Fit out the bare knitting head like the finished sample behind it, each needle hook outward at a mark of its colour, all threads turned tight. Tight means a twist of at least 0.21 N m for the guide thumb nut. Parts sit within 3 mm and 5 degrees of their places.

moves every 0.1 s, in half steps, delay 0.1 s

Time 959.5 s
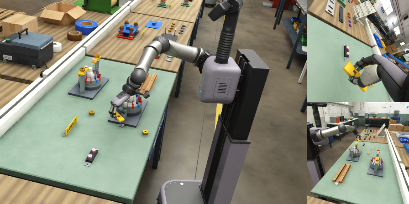C531 R487715574500600500422501438021t513523604i520557606m505557605r492535547e528658660

R514450574500424500500e494524592
R516464588500424500500e498534592
R521480601500424500500e504540593
R524490613500424500500e508544589
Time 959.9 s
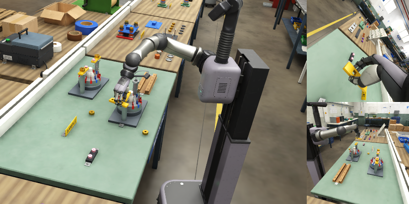C531 R489704587500600500459500409021t513523604i520557606m505557605r492535547e527661677

R525496618500424500500t500511498i499493498r500501500e513544582
R525498622502422500500e516538570
R525500622502422500500e518528558
R525500622502422498500e517526548
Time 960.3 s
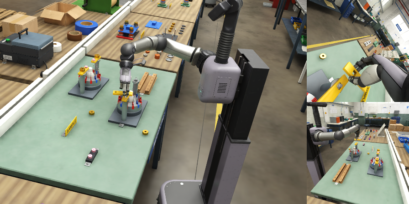C531 R492703605500600499500499400022t512522605i520556605m505557605r491536547e529669692

R525500620502424498500t502512497m500494498
R525500620502424498500
R525500620502426498500
R527500622502428498500
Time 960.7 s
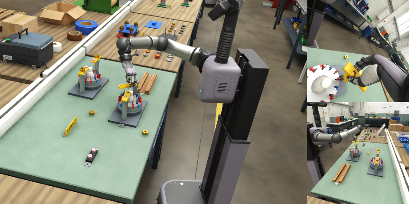C531 R496703631499600499551500414022t512522605i520556605m505556605r491536547e532672701

R526500624502434498500
R525502622504436500500e526484537
R522508607504434500500e521472527
R518514587504432498500e517464514
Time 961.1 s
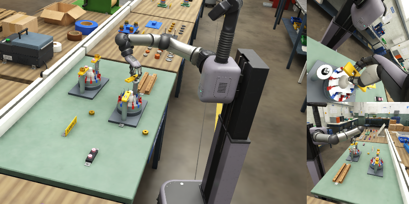C531 R500703653499600499582500443022t512522605i520556605m505556605r491536547e537672708

R512520554504444498500e508472503
R507522527502460498500e499478494
R503518508
R502508500502492500500
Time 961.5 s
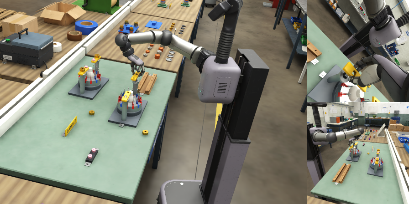C531 R502706665500600499597500476022t512522605i520556605m505556605r491536547e539667710

hold
R502498498
hold
hold
hold
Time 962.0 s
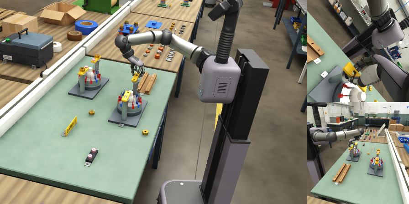C531 R503708666500600500598500479022t512522605i520556605m505556605r491536547e538666709

hold
R500498496
hold
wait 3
R502500498497498506500
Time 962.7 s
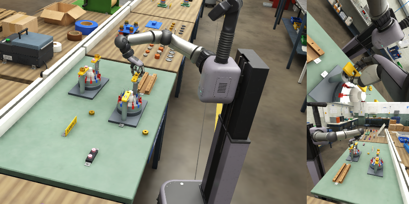C531 R502708665500600500598500479022t512522605i520556605m505556605r491536547e538666709

R502502498495496509500e511490511
R502506498
R502510498
R502512498500500502500e500496500
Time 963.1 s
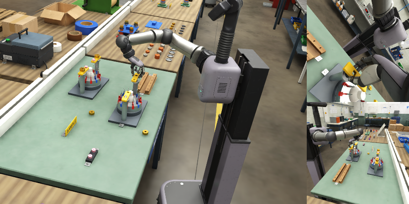C531 R502708665496600498598504481022t512522605i520556605m505556605r491536547e539665710

R500512498e504490500
R502510498e500490498
R502508498e504490500
R502508498
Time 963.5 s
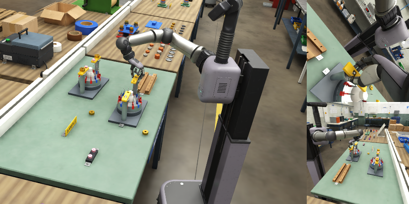C531 R502711665495600498598504481022t512522605i520556605m505556605r491536547e540664710

R502506498
R502504498
hold
hold
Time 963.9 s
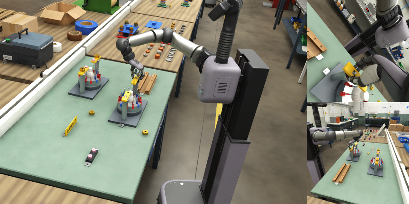C531 R502712665495600498598504481022t512522605i520556605m505556605r491536547e540663710

hold
R500500498500496500500
R500502498500492500500
R500504498500488500500
R502504498500488500500
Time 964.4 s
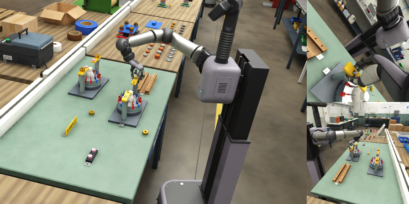C531 R502713665495600497598504483022t512522605i520556605m505556605r491536547e540663710

R502504498
hold
hold
hold
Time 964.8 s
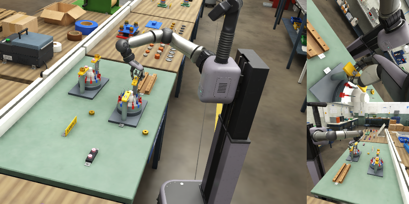C531 R502713665496600497599504488022t513522605i520556605m505556605r491536547e539663709

Rt500509498i499495499m500496499
Rt500503500i500498500m500499500
Rt500499500i500501500m500501500
Rt500498500i500502500m500502500
Rt500497500i500504500m500503500
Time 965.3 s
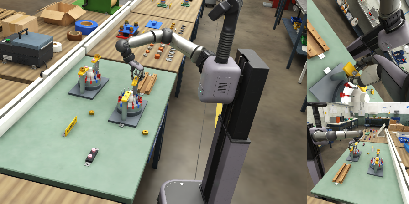C531 R502714665496600497599504488024t512520605i519557606m505557605r491536547e539664709

Rt500496500i500505500m500505500
Rt500490499i500510500m500510500r500499504
Rt500492499i500507500m500508500
R500498498r500499504
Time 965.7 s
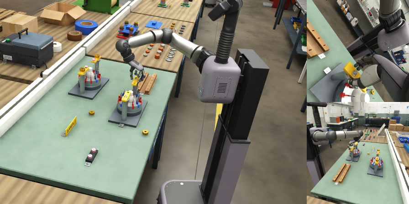C531 R502714665496600497599504488038t512514605i519565606m505564606r492536549e539664709

Rr500499504
Rr500499504
R502498498
Rr500499502
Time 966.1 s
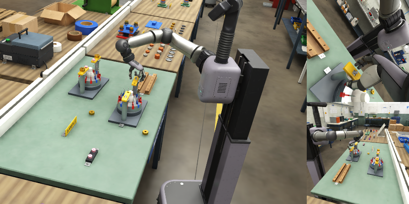C531 R502714665496600497599504488044t512511604i519567606m505568606r492534553e539664709

hold
R502494498502500500500r500500501
R500480498504502496500
R501462492505506491500e494474481
R508454465503524492500e496468481
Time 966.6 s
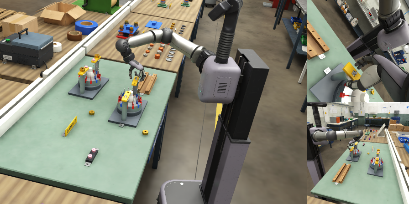C531 R502712665496600498599504488044t512510604i519567606m505568606r492534555e539663709

R518458434502540496500
R525478404500544498500
R529498388500540500500
R530516381500536500500t500501500
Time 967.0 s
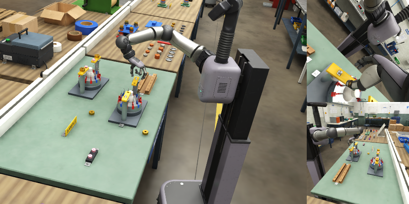C531 R505706656500600500595500469044t512510604i519567606m505568606r492534556e538658705

R530524379500536500500
R532528379498538500500
R532528379498538500500e480504462
R532528379498538500500
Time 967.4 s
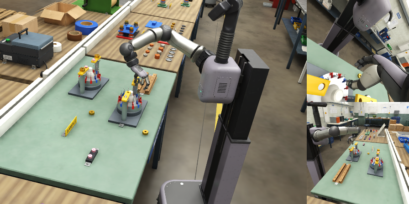C531 R510709634500600501585500448044t512511604i519567606m505568606r492534556e535656699

R530530379500538500500
R530534381500540502500
R529544385498542502500
R528560394498544502500
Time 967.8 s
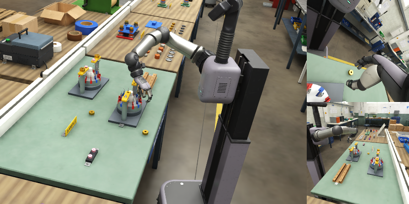C531 R514714615500600501572500431044t512511604i519567606m505568606r492534556e531656689

R522578408498546500500
R518594430498546500500
R514602451498544502500
R509588475500534502500
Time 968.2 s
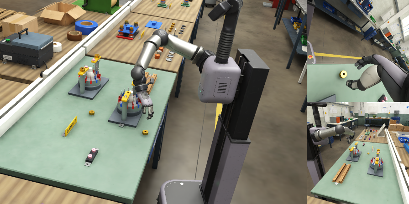C531 R519728595501600501547500412044t512511604i519567606m505568606r492534556e529657679

R505568489500522502500
R502538496
hold
hold
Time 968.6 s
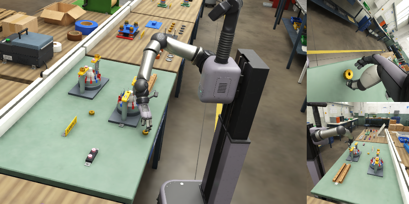C531 R520741592500600500531500405044t512511604i519567606m505568606r492534556e527660674

hold
R502512498
R502524496
R502532496
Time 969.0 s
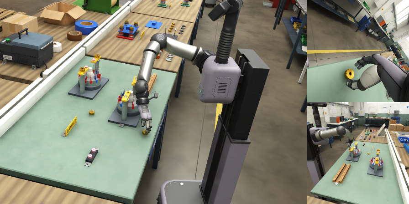C531 R520743592500600500531500405044t512511604i519567606m505568606r492534556e527660674

R502530498
R500520498
hold
hold
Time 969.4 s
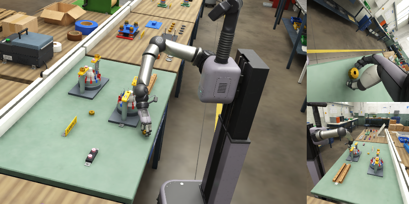C531 R520748592500600500532500405044t512511604i519567606m505568606r492534556e526664673

hold
Rt500504500i500496500m500495500
Rt500505500i500495500
Rt500505500i500495500m500495500
Rt500504500i500495500m500494500
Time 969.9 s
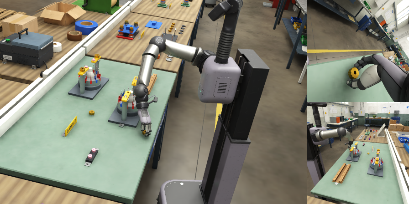C531 R520748592500600500531500405038t512514604i519564606m505564606r492534556e526664673

Rt500504500i500494500m500494500
Rt500504500i500494500m500494500
Rt500504500i500494500m500494500
Rt500499500i500494500m500494500
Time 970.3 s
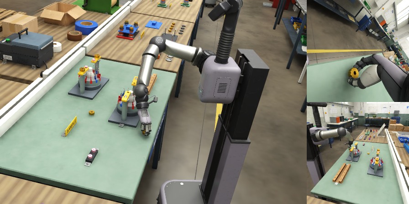C531 R520748592500600500532500405027t513518604i520557606m505557606r492534556e526664673

Rt500503499i500498499m500498499
Rt501509498i500497498m500498498r500500498
R502496500t501515497i500497498m500497498
R502480500500502500500t501513498m500496498r500500497e503490510
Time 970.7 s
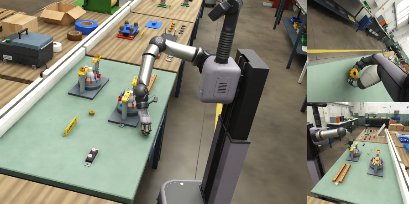C531 R520748592500600500532500405025t513518604i520555605m505556605r492534555e526664673

R502458502500506500500i499494499m500495498
R499428508500514500500m500494498r500500498
R496406520500520500500r500500498
R491396541500526500500r500500498
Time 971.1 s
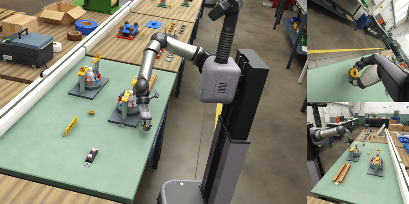C531 R520739593500600500526500404024t513520604i520556605m505556605r492534552e527659675

R487400563500528500500
R483414583500528500500r500500498
R479430596500528500500
R476446606500526500500
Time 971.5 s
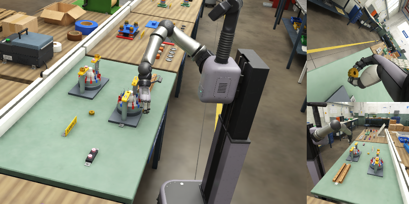C531 R518724603500600500511500401024t513519604i520556605m506556605r492534550e535645687

R475456612500524498500r500501498
R473460614500524498500
R473462616502524500500
R473462616502524500500e567512584
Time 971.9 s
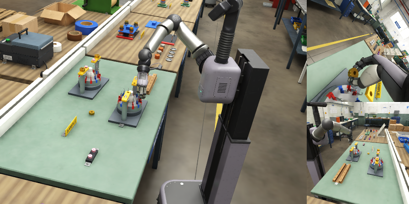C531 R512714626500600499493499400024t513519605i520556605m506556605r492535548e546641704

R475462614502524500500r500501499e568520578
R473464614502522500500
R473464614502520500500
R471470612502520500500
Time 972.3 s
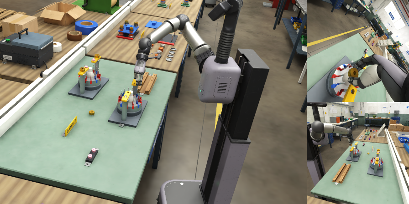C531 R507707647500600499478499402024t513519605i520556605m506556605r492536547e559645719

R474478604502522500500
R481498576502520500500
R489514543502516498500
R496516516502510498500
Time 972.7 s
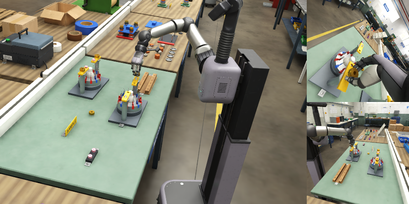C531 R503705664500600499466499406024t513519605i520556605m506556605r492536547e568650728

hold
hold
R500498498
hold
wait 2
